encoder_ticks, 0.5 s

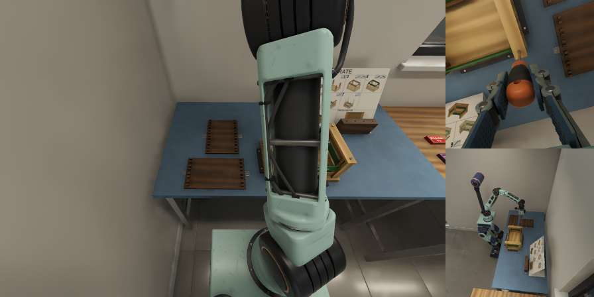R joints -26 29 -51 83 23 78 157, 540 -80 316, 1 0 -100, 6 100 0, 31. Torso joints 368. Base. Head 0 53. Camera -5 135 688, 61 0 -79, 0 -100 0
1757,2382,1472,2994,2310,2932,3838,31,368,0,0,2048,2048,2647

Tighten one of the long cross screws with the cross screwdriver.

1829,2352,1586,2984,2247,2929,3372,22,368,0,0,2048,2049,2646
